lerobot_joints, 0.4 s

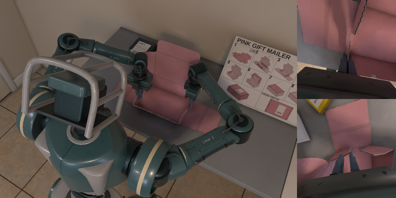R joints 93 41 -96 91 -91 83 -39, 520 -199 946, 7 0 -100, -100 1 -7, 18. L joints 100 18 -110 89 -71 76 -114, 443 44 922, -14 -1 -99, 0 -100 1, 2. Torso joints 390. Base. Camera -262 -360 1964, 54 27 -80, 45 -90 0
{"right_j1.pos": 92.9, "right_j2.pos": 40.7, "right_j3.pos": -96.5, "right_j4.pos": 90.9, "right_j5.pos": -90.9, "right_j6.pos": 82.6, "right_j7.pos": -39.3, "right_grip.pos": 16, "left_j1.pos": 100.0, "left_j2.pos": 17.7, "left_j3.pos": -110.4, "left_j4.pos": 88.9, "left_j5.pos": -71.5, "left_j6.pos": 75.9, "left_j7.pos": -114.4, "left_grip.pos": 2, "t1.pos": 390.4, "forward.pos": 0.0, "left.pos": 0.0, "turn_left.pos": 0.0}

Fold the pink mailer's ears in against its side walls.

{"right_j1.pos": 92.6, "right_j2.pos": 40.8, "right_j3.pos": -96.7, "right_j4.pos": 91.3, "right_j5.pos": -90.7, "right_j6.pos": 82.8, "right_j7.pos": -39.4, "right_grip.pos": 31, "left_j1.pos": 95.2, "left_j2.pos": 13.3, "left_j3.pos": -110.0, "left_j4.pos": 75.7, "left_j5.pos": -67.8, "left_j6.pos": 80.5, "left_j7.pos": -122.9, "left_grip.pos": 0, "t1.pos": 389.8, "forward.pos": 0.0, "left.pos": 0.1, "turn_left.pos": 0.0}
